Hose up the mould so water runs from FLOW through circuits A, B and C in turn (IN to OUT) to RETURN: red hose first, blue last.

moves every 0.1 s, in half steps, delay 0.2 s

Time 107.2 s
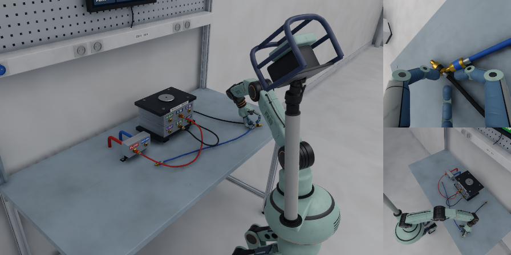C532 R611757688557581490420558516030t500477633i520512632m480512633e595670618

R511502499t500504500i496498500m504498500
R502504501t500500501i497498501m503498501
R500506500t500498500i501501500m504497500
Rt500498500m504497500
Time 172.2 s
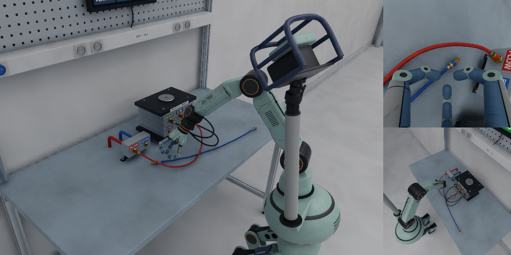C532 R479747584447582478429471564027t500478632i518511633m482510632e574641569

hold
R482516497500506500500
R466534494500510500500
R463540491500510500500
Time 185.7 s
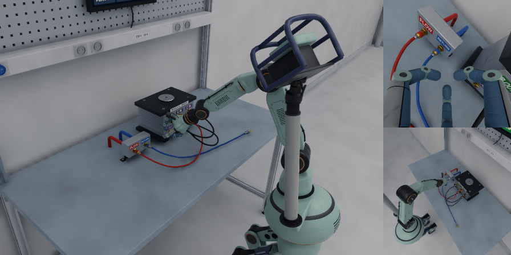C532 R480724600431568526535501594026t500479632i518511633m482510632e589629559

R558468557509526519500
R557476555514528515500
R555484554517532507500
R552494551517532499500
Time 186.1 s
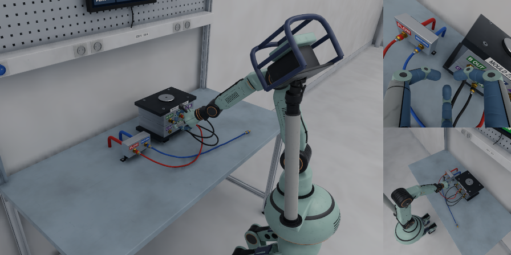C532 R492716612426556538549505587026t500479632i518511633m482510632e598626557

R546504547515532492500
R542514542512532487500
R537522538510532482500
R528534531505530476500
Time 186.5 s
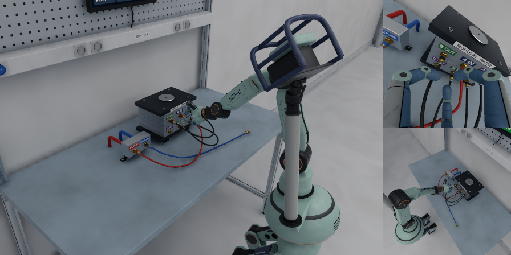C532 R503714623437549560567496574026t500479632i518511633m482510632e600625556

R517544520500526473500
R509550511496524472500
R504548507494522471500
R505526506489522474500
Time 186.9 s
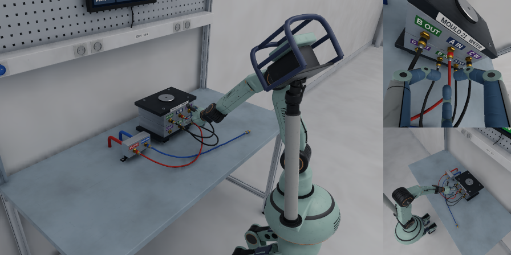C532 R511721631460555573580482557026t500479632i518511633m482510632e594627559

R507498506485524479500
R511470505480524484500
R517452507476524489500
R536452511477524493500
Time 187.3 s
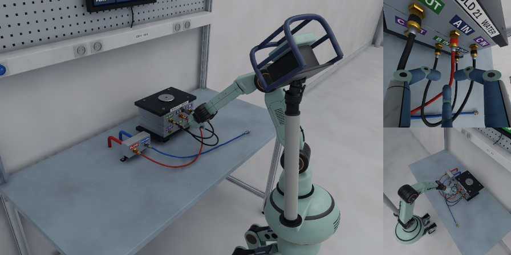C532 R513726632484566574584470545026t500479632i518511633m482510632e586631561

R557466517482524497500
R576484525490526499500
R587502530494530500500
R593514532496530499500
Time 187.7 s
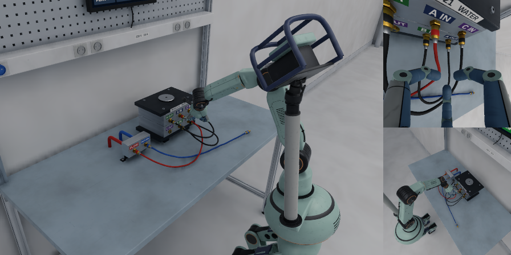C532 R521718634500577563589471535026t500479632i518511633m482510632e590629561

R591522530498530499500
R591528530498530499500
R591532530498530499500
R588534528499528498500
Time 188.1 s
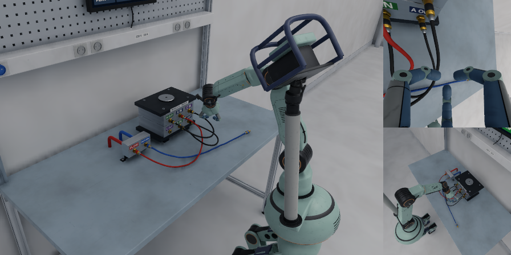C532 R541720641513580559595473515026t500479632i518511633m482510632e595627561

R589536529496528499500
R588538528496528499500
R587540530498530499500
R581542529498528499500
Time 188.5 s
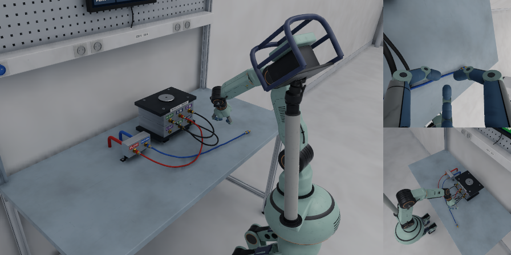C532 R561727647526581553596472496026t500479632i518511633m482510632e596628564

R577544529498528499500
R567544528499524498500
R555544527499520498500
R541540523498516499500
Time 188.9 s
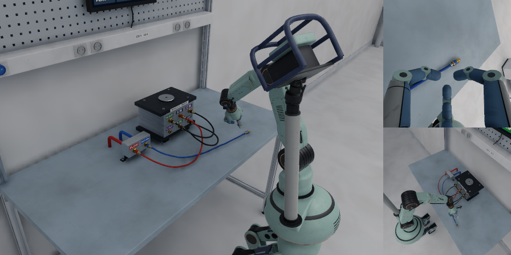C532 R579737653536582545593472475026t500479632i518511633m482510632e596630571

R528536519500510500500
R513524512500504500500
hold
R500500500
